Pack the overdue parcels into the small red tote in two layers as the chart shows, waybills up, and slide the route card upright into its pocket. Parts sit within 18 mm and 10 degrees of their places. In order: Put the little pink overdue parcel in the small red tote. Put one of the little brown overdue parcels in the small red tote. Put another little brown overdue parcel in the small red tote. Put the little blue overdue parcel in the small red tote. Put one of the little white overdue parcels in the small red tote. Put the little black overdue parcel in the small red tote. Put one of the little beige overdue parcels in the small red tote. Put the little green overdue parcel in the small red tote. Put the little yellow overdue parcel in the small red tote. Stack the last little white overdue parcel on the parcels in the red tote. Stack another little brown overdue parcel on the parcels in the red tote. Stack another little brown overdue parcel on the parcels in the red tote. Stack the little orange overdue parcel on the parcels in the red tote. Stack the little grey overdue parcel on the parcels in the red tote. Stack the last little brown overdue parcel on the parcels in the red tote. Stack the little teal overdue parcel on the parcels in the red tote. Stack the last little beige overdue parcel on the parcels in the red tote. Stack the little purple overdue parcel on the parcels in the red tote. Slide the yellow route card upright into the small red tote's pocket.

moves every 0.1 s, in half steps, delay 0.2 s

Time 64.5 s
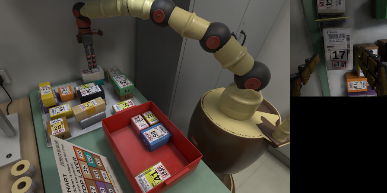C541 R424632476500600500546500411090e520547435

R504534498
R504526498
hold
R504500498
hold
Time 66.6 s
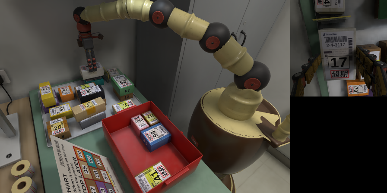C541 R424634476501600500546500411080e520548434

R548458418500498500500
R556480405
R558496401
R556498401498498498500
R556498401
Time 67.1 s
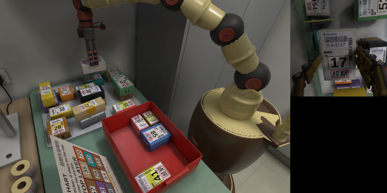C541 R432619461500600501547501411080e530528425

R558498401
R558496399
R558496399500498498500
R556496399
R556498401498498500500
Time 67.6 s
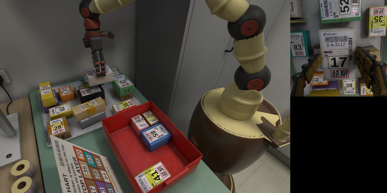C541 R446619436500600501547500412080e542513412

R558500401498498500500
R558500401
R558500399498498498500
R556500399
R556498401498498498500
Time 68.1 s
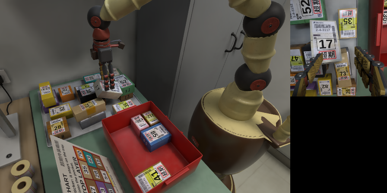C541 R460620410500600501549501413074e555504400

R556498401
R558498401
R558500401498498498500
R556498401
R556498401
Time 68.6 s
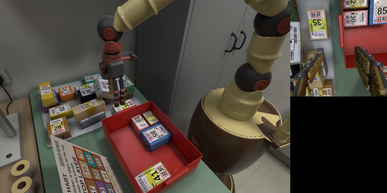C541 R474620385500600501550501413074e565499391

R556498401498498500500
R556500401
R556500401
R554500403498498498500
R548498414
